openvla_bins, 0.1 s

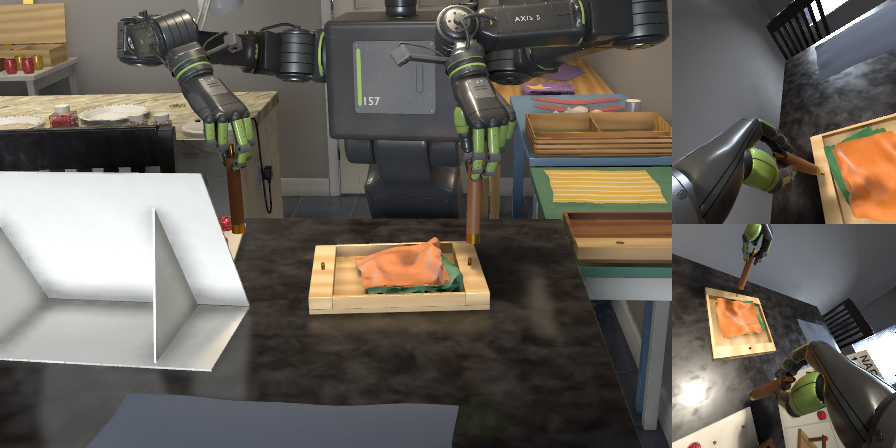R -166 -102 1333, 5 94 35, 69 22 -69, 13, tips 15 34 123, 24 61 125, 6 63 125, -10 43 56, -22 42 51. L 215 -85 1279, 5 94 35, -30 -32 90, 14, tips 15 -32 124, 24 -62 126, 6 -61 125, -10 -43 56, -22 -42 51. Base. Camera 1482, -4 -94 -35

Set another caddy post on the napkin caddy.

143 130 123 128 115 123 0 128 128 128 128 128 128 128 128 128 128 128 128 128 128 128 128 128 128 128 128 128 0 128 128 128 128 128 128 128 128 128 128 128 128 128 128 128 128 128 128
